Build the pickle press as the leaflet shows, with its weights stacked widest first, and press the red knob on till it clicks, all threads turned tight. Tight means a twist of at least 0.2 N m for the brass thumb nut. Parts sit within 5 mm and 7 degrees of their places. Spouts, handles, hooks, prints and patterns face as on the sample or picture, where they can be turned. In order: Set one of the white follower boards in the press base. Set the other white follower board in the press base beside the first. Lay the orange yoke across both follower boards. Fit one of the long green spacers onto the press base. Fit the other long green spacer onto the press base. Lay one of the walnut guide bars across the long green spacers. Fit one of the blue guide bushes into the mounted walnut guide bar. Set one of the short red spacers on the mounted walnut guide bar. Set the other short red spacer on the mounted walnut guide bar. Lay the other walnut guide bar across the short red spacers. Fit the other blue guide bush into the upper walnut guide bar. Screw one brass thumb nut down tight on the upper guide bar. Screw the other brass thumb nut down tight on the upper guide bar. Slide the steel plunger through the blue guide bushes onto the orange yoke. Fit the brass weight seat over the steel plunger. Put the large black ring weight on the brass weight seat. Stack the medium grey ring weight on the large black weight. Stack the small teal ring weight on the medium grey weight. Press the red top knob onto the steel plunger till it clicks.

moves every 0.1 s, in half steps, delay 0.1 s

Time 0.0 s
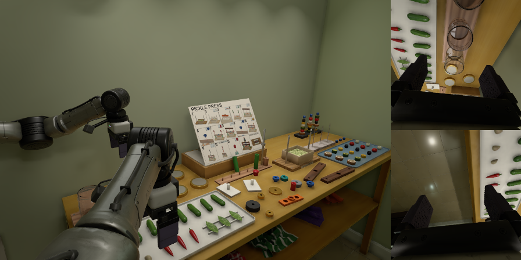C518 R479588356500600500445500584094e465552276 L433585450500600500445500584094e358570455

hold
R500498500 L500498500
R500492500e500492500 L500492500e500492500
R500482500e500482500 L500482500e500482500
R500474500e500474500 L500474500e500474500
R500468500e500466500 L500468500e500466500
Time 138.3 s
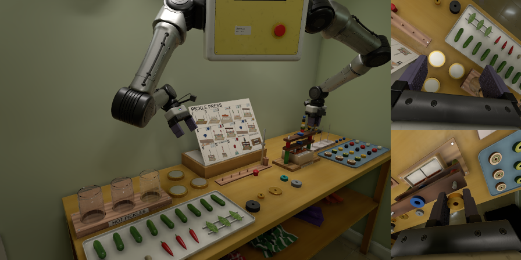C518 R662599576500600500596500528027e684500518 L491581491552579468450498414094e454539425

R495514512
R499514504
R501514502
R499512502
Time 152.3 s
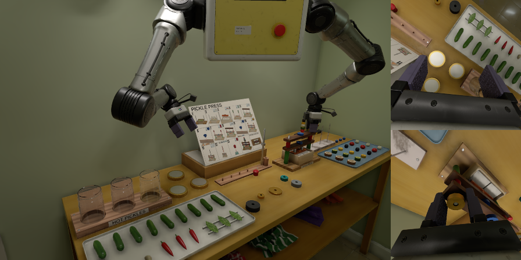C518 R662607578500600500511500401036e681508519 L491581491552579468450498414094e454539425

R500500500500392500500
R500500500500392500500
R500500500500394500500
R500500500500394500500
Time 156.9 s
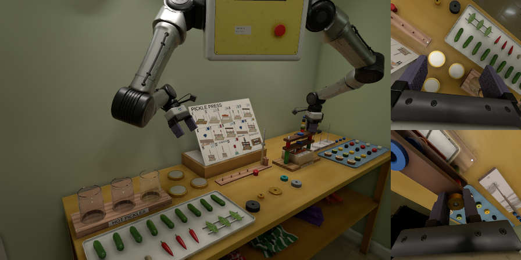C518 R661607578500600500511500599027e679517512 L491581491552579468450498414094e454539425

hold
hold
R499502498
hold
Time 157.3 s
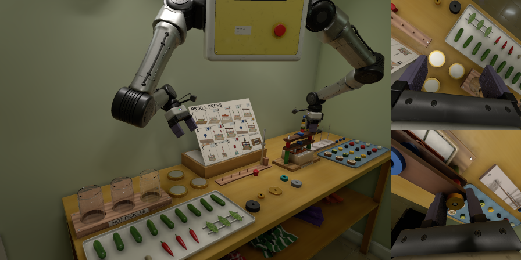C518 R662607578500600500511500599037e679517512 L491581491552579468450498414094e454539425

hold
hold
R500500500500464500500
R500500500500428500500e504488513
R500500500500408500500
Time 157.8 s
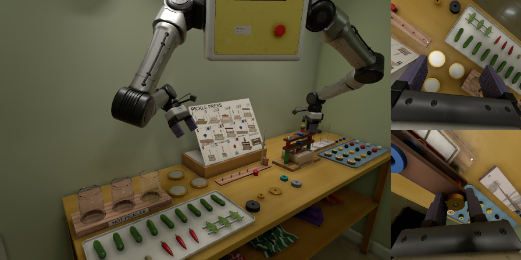C518 R661607578500600500493500600037e679516513 L491581491552579468450498414094e454539425

R500498500500398500500
R500500500500394500500
R500500500500394500500
R500500500500394500500
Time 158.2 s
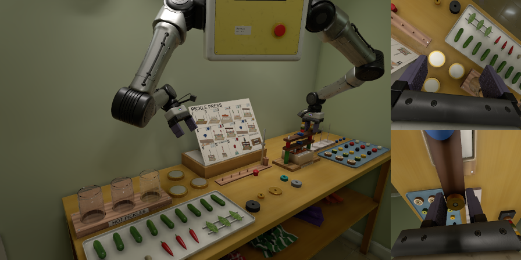C518 R661607578500600500425500567037e680514514 L491581491552579468450498414094e454539425

R500500500500394500500
R500500500500394500500
R500500500500394500500
R500500500500394500500e503486512
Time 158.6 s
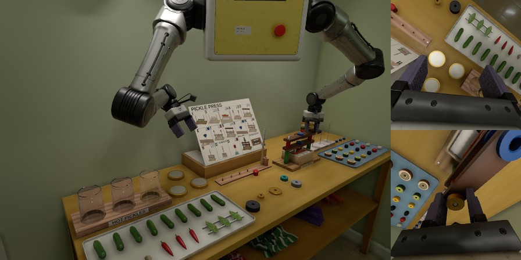C518 R661607578500600500400500492037e680512516 L491581491552579468450498414094e454539425

R500500500500394500500
R502498501500396500500
R500500500500396500500
R500500500500394500500
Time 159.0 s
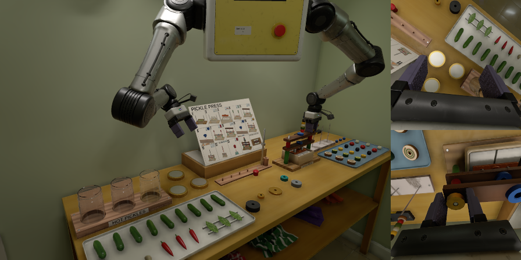C518 R662607578500600500436500423037e680510518 L491581491552579468450498414094e454539425

R500500500500394500500
R500500500500394500500
R500500500500394500500
R500500500500394500500
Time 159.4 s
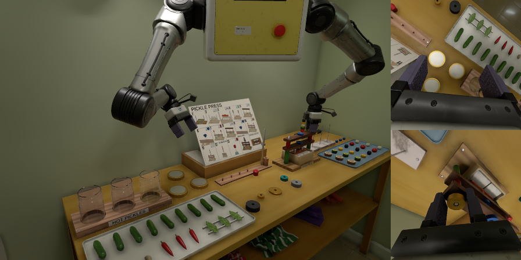C518 R662607578500600500512500401037e681509519 L491581491552579468450498414094e454539425

R500500500500394500500e501488510
R500500500500394500500
R500498500500394500500
R500500500500394500500
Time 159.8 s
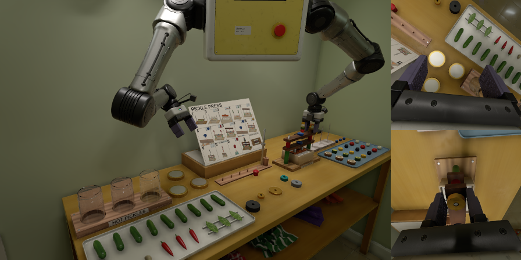C518 R662607578500600500574500432037e681507520 L491581491552579468450498414094e454539425

R500500500500396500500
R500500500500404500500
R500500500500418500500
R500500500500450500500
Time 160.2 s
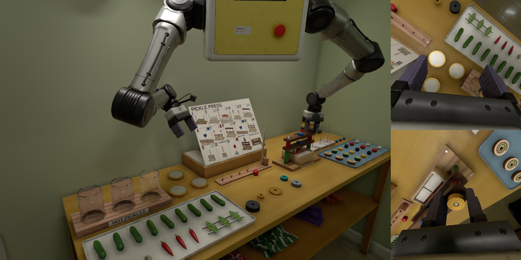C518 R662607578500600500599500511037e681506521 L491581491552579468450498414094e454539425

hold
hold
R500500500500500500463
hold
